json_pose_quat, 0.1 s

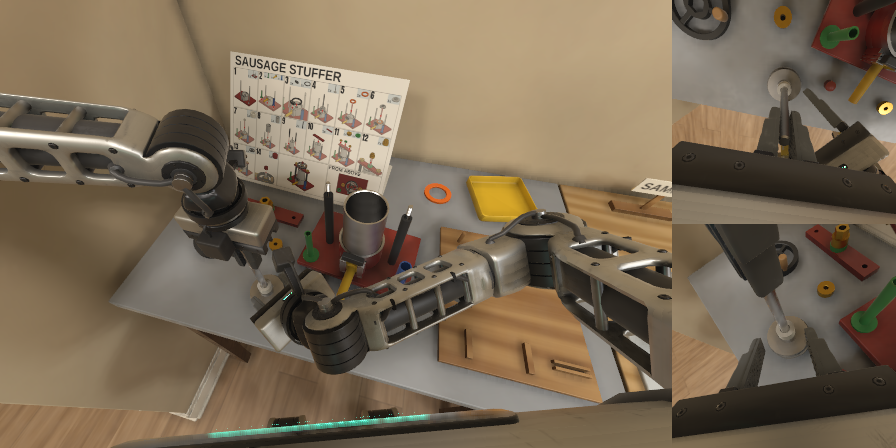R 306 96 78, 55 51 -66, 67 -74 0, 50. L 329 118 156, 0 0 -100, -31 -95 0, 12. Base. Head -4 54. Camera 113 -5 529, 59 -4 -81, -7 -100 0
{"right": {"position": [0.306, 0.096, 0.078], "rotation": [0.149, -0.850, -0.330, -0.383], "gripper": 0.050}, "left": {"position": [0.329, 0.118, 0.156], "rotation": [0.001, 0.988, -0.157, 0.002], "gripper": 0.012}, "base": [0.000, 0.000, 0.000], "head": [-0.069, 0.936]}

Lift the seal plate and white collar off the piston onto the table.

{"right": {"position": [0.314, 0.102, 0.070]}, "left": {"position": [0.329, 0.118, 0.157], "rotation": [0.001, 0.987, -0.158, 0.003], "gripper": 0.000}}
